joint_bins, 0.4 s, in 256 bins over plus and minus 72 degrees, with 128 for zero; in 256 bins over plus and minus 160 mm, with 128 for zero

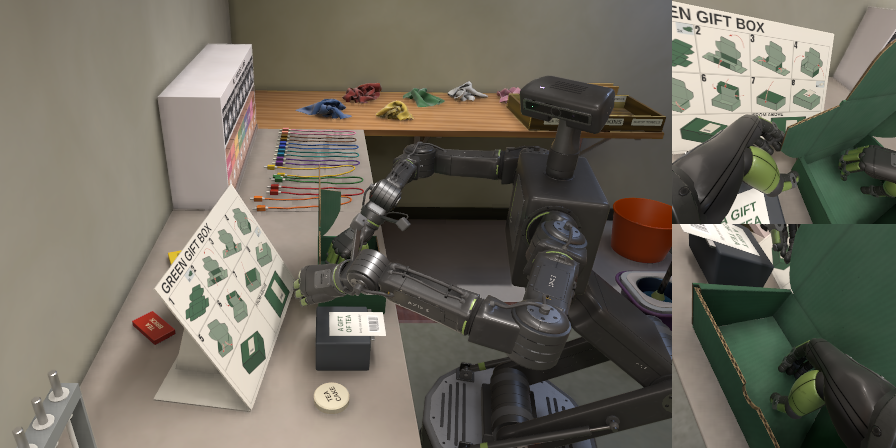R joints 86 7 -86 89 62 -65 42, 485 131 18, 1 -1 -100, 72 69 0, 35, tips 15 23 124, 21 71 125, 4 75 125, -12 75 122, -28 76 109. L joints 103 80 -97 98 114 -46 37, 513 323 123, 5 -71 -70, -99 -15 7, 40, tips 15 -19 124, 21 -74 125, 4 -75 125, -13 -75 122, -28 -77 109. Torso joints 237. Base. Camera 295 1264 804, 17 -86 -49, -98 -21 2

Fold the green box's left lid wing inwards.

128 128 128 128 128 128 128 137 128 126 128 128 131 128 128 128 128 128 128 128 128 128 128 128 128 128 128 127 128 129 106 128 128 128 128 128 128 128 128 128 128 128 128 128 128 128 128 128 128 128
